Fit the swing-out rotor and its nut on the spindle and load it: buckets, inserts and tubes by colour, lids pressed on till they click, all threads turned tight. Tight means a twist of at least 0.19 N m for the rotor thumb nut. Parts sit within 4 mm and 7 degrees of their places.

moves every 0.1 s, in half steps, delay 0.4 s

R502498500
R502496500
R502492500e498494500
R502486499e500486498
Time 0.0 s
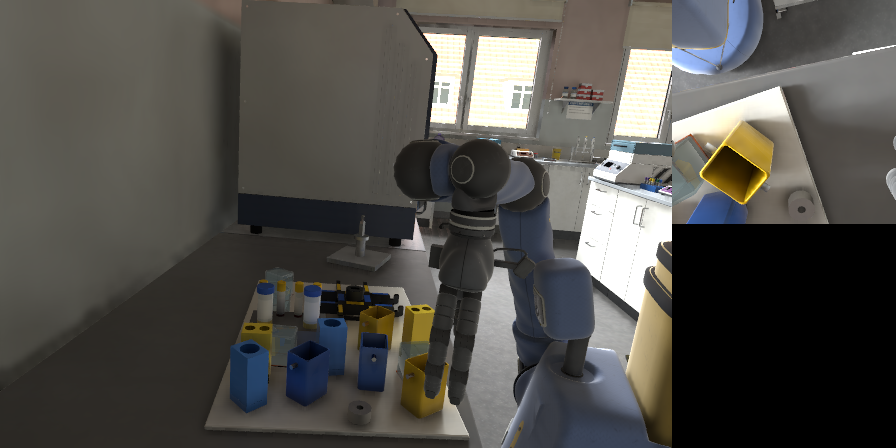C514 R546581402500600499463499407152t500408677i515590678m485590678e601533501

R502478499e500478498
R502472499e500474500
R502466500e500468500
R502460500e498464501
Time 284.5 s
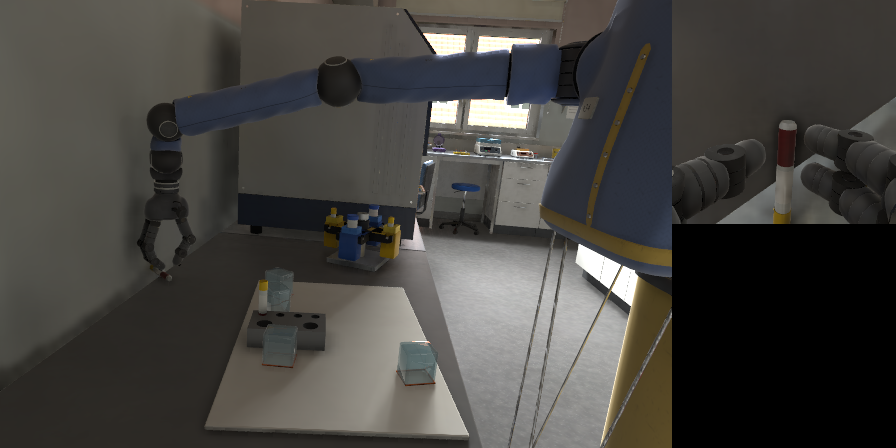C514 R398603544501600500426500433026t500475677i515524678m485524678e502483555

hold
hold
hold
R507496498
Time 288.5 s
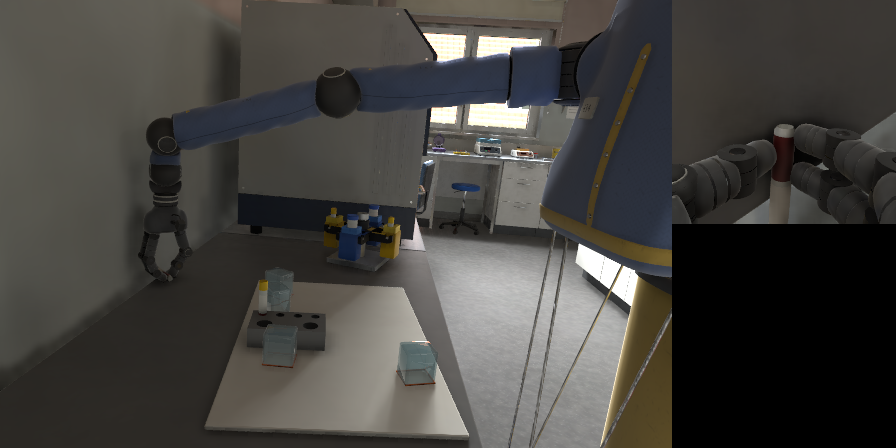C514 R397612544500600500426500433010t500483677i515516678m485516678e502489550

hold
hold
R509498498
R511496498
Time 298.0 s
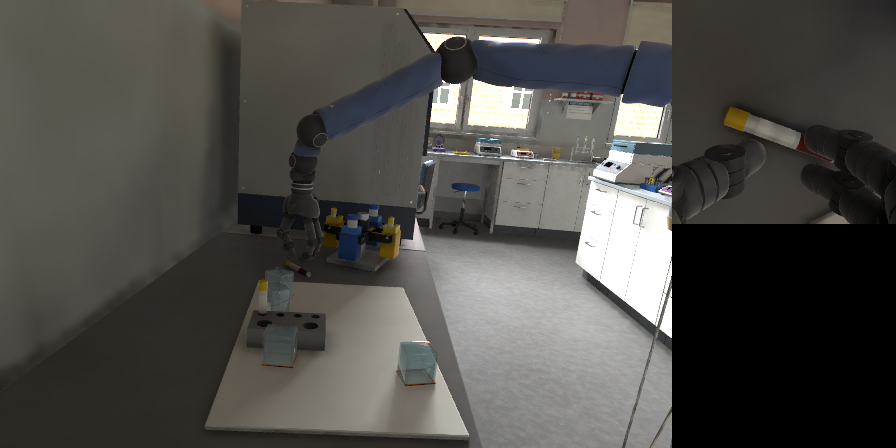C514 R480603574500600500589500454026t500475677i515524678m485524678e580462578

R494498507500424500500
R496498507500434502500
R497496505500446502500
R500494502500466500500
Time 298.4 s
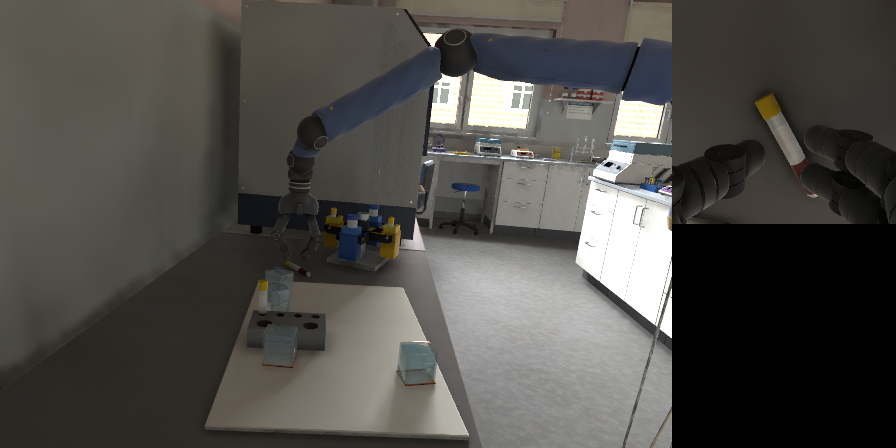C514 R478603576500600500596500529026t500475677i515524678m485524678e578458573

hold
hold
hold
R504498499
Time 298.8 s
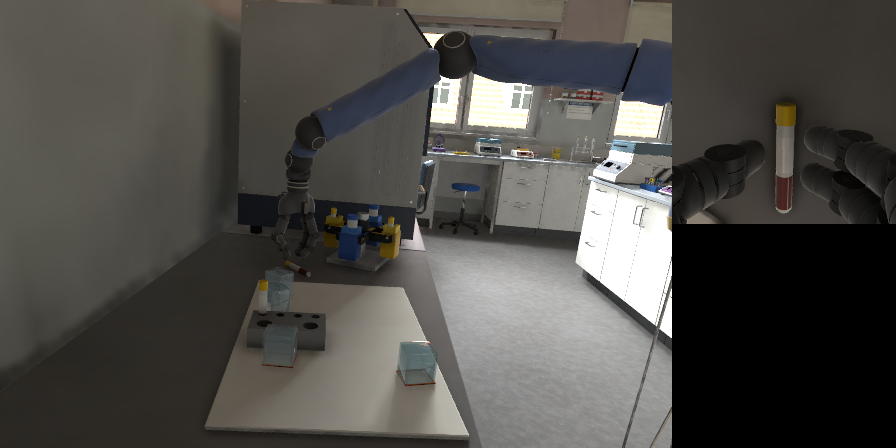C514 R477603578500600499577501564026t500475677i515524678m485524678e577460573

hold
R506498499
hold
R504496499
hold
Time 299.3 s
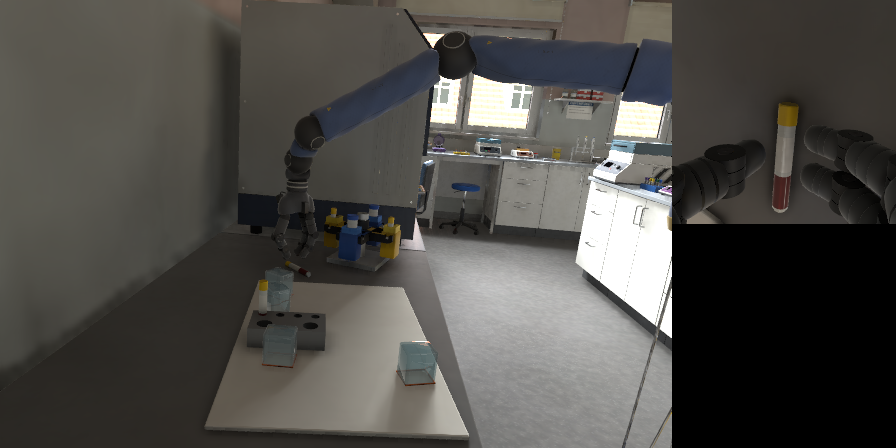C514 R477603578500600499576500565026t500475677i515524678m485524678e577460573

hold
R500504500502502500500e493534494
R498512501
R500520502
R500518498500502500500e490544489
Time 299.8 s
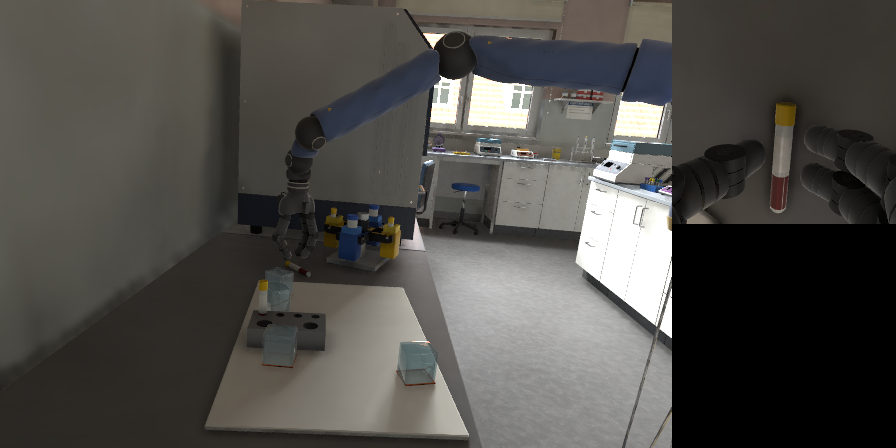C514 R477603578500600499576500564026t500475677i515524678m485524678e578460573

R503518497e492546492
R504516499e494544492
R504512499e494540490
R502506499e495532488
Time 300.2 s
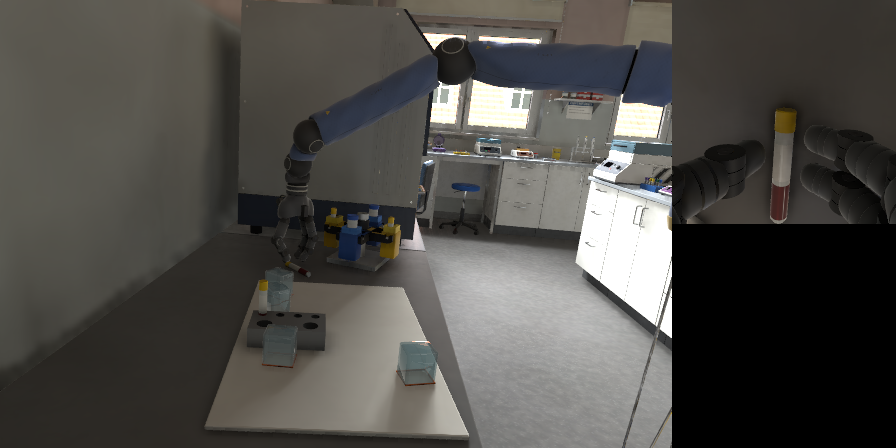C514 R477607579500600500577500564026t500475677i515524678m485524678e577466573

R502502499e495528488
Re496530491
hold
hold
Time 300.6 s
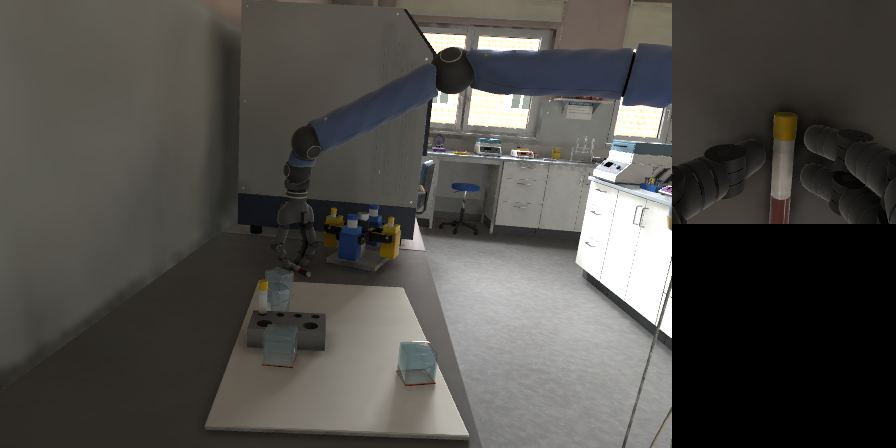C514 R477611579500600500578500563026t500475677i515524678m485524678e577470573

hold
hold
hold
hold
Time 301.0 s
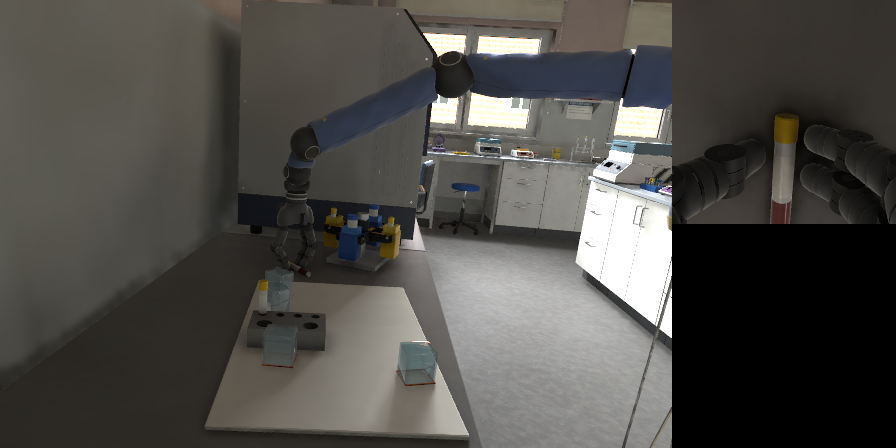C514 R477611579500600500578500563026t500475677i515524678m485524678e578472574

R502494499
hold
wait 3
R502498499
hold
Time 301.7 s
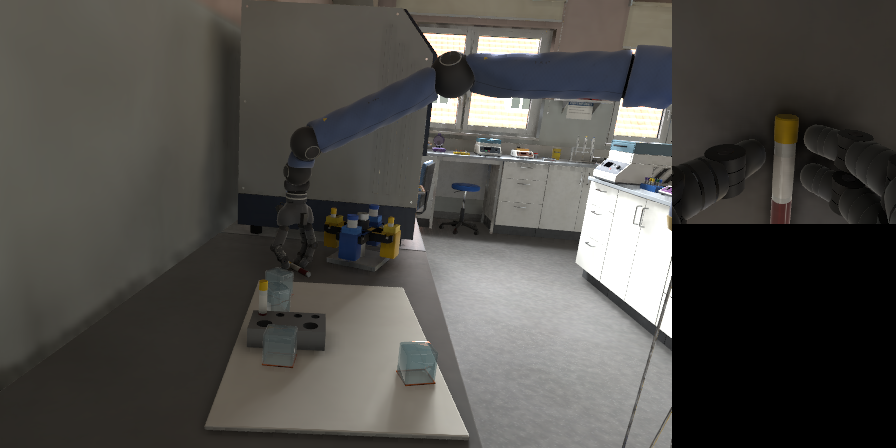C514 R477611579500600500578500563026t500475677i515524678m485524678e578472574

R503498497
R503498497t500505500i500495500m500496500
hold
Rt500505500i500495500m500496500
Rt500505500i500495500m500496500
Rt500505500i500495500m500496500
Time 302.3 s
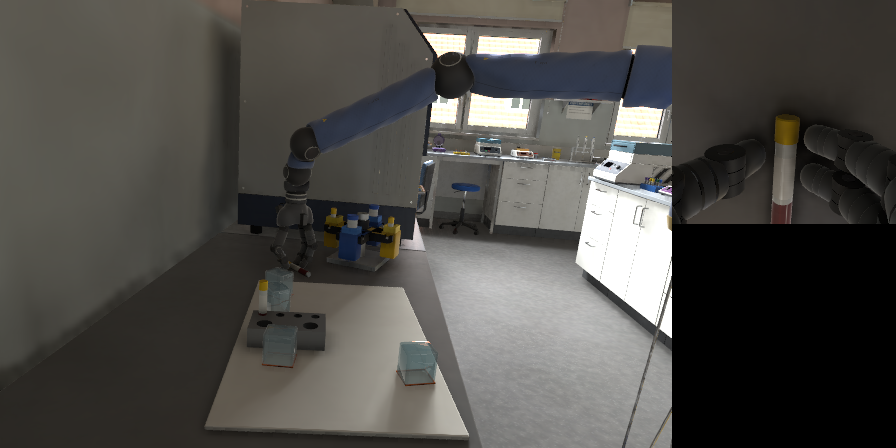C514 R477611578500600500578500563025t500476677i515523678m485523678e577472574

Rt500505500i500495500m500496500
Rt500499500i500499500m500499500
R504498499t500503498i500497498m500498499
Rt500506498i500496498m500497499
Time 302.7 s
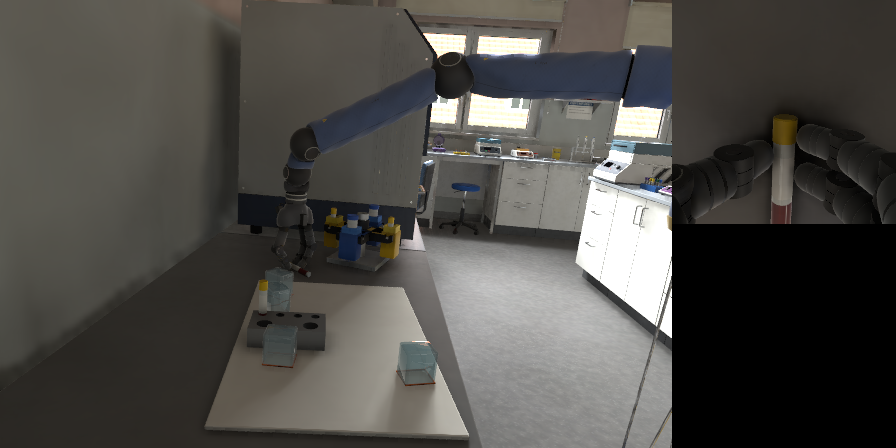C514 R477611578500600500578500563014t500482677i515518678m485519678e577472573

R502498499t500506498
R502498499
Rm500497499
hold
